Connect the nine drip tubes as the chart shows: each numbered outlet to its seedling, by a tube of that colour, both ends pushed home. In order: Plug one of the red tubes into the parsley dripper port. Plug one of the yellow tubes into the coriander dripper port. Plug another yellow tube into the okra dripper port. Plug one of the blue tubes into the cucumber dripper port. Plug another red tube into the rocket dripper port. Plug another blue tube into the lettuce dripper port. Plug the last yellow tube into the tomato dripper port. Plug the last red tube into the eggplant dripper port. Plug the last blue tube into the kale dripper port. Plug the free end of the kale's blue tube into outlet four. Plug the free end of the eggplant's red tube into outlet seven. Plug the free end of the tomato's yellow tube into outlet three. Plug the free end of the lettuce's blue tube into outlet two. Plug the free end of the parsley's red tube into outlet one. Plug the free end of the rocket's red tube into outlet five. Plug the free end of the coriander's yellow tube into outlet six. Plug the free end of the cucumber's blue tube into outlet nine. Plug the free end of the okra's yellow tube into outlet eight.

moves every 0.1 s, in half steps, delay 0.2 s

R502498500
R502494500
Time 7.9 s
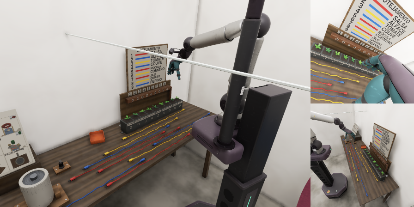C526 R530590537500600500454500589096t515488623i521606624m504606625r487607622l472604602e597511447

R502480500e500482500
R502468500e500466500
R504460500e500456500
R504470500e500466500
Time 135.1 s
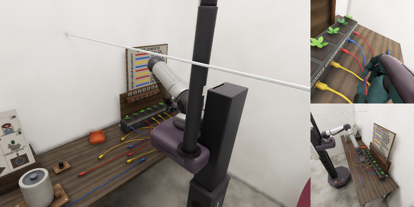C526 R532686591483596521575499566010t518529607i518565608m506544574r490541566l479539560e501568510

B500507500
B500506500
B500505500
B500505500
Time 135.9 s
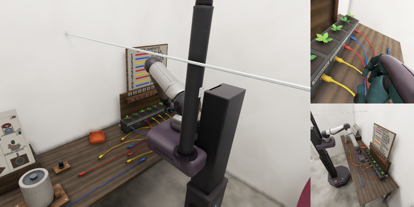C526 R528686588483596521575499566010t518529607i518565608m506544574r490541566l479539560e497568507

hold
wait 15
R494500480500506500500
R486504461500514500500
R472508434500522500500
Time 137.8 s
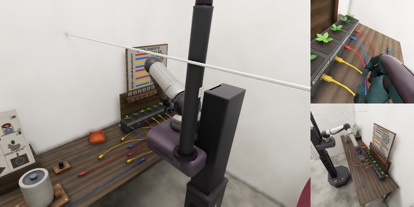C526 R528686588483596521576499566010t518529607i518565608m506544574r490541566l479539560e497567506

R464512413500530500500
R456516394500538500500e448484461
R453516384500542502500e450484458
R451518378500544502500e454484460
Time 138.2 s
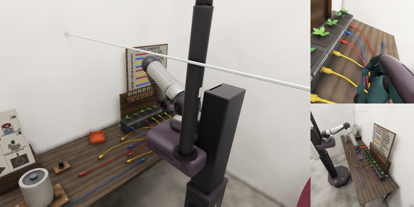C526 R524687577486596523584499554010t518529607i518565608m506544574r490541566l479539560e490565501

R450518376500544500500e465484465
R450518374500546500500e467488467
R448518376500546500500
R448518376500546500500
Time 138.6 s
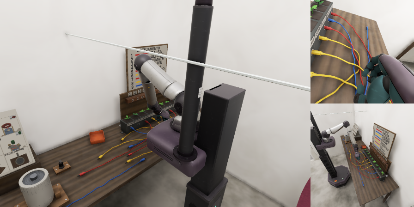C526 R515691556491596527595500531010t518529607i518565608m506544574r490541566l479539560e482562494

R448518376500544500500
R448518376500544500500
R449518378500546500500e474506474
R449520378500546502500e474510476
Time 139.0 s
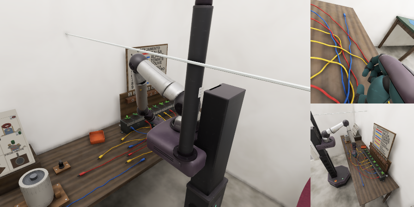C526 R506694535499596529600500505010t518529607i518565608m506544574r490541566l479539560e477562489

R449520378498546502500e485514489
R449520378498546500500e503512510
R449518378498546500500e510516519
R449518380500546500500e517524531
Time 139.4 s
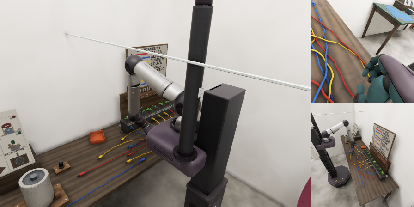C526 R497697514507596529597500478010t518529607i518565608m506544574r490541566l479539560e473563486

R449518380500544502500e517530533
R449518382500544502500e517538535
R451518384500544502500e513540529
R456516396500540500500e513540527
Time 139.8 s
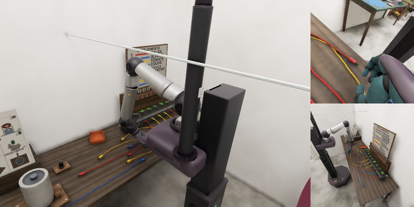C526 R488700493514595526588500453010t518529607i518565608m506544574r490541566l479539560e476567491

R463514409500534500500e508540521
R472510434500526500500e508532517
R482506455500518502500e505522512
R492504477
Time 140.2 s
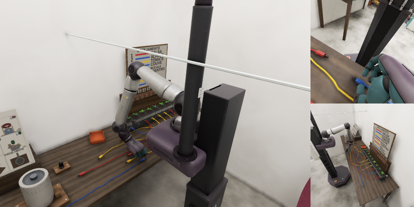C526 R481703476520595523575500434010t518529607i518565608m506544574r490541566l479539560e477574494

R499500488498504502500
hold
hold
hold
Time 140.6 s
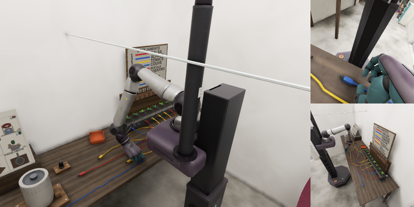C526 R479703471521595522571501430010t518529607i518565608m506544574r490541566l479539560e477575495

hold
hold
R502500502
R502500504
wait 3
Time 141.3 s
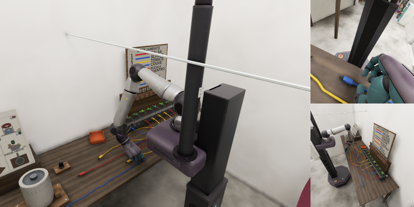C526 R479703472520596521571500430010t518529607i518565608m506544574r490541566l479539560e478575495

R509508505
R515518513500502500500
R524530518
R526536520500504498500
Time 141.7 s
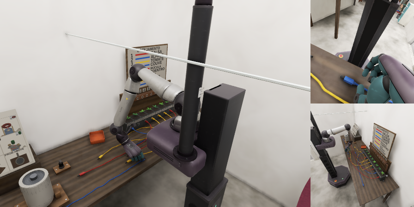C526 R479705473521596521571500429010t518529607i518565608m506544574r490541566l479539560e478576496

R524536516
R515534513
R511528505
R506522503
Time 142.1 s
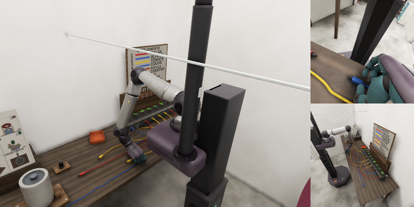C526 R483711476522595521570499428010t518529607i518565608m506544574r490541566l479539560e479582498

R504514500
R502506500
hold
Rt500505500i500495500
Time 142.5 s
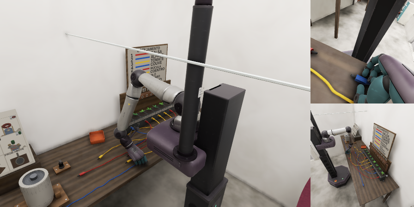C526 R484714476522595521570500428010t518529607i518565608m506544574r490541566l479539560e479585498

hold
Ri501495500
Ri501495500
R502500500t500501498i501496497l500500499
